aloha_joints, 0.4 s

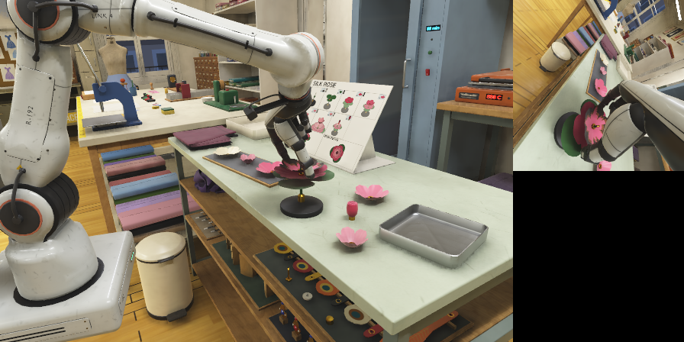R joints 8 13 97 20 84 -152, 618 71 129, 33 6 -94, -14 99 1, 69, tips 22 5 177, 22 130 178, 9 61 99, -14 57 88, -30 56 80. Torso joints 405. Base. Camera 364 -680 398, 19 92 -34, 97 -22 -6
[0.144, 0.222, 1.689, 0.355, 1.465, -2.658, 0.51, 0.022, 0.005, 0.177, 0.022, 0.130, 0.178, 0.009, 0.061, 0.099, -0.014, 0.057, 0.088, -0.030, 0.056, 0.080, 0.405, 0.000, 0.000, 0.000]

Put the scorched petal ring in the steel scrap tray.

[0.148, 0.210, 1.632, 0.315, 1.528, -2.631, 0.40, 0.022, 0.019, 0.177, 0.022, 0.117, 0.179, 0.009, 0.061, 0.092, -0.014, 0.058, 0.082, -0.029, 0.057, 0.074, 0.405, 0.000, 0.000, 0.000]
